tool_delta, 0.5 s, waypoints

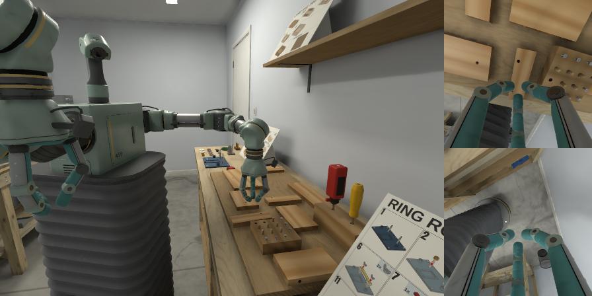R -261 148 295, 0 100 0, -72 0 -70, 16, tips 0 -16 147, 14 8 146, -14 8 146. L 110 348 717, 0 100 0, 82 0 -57, 16, tips 0 16 146, 14 -8 147, -14 -8 146. Base. Camera 462, 0 22 97, 100 1 0

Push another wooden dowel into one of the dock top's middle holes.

R500501500500500500501t500500500i500500500m500500500 L416566518500499499501i500500500m499500500 B500500500
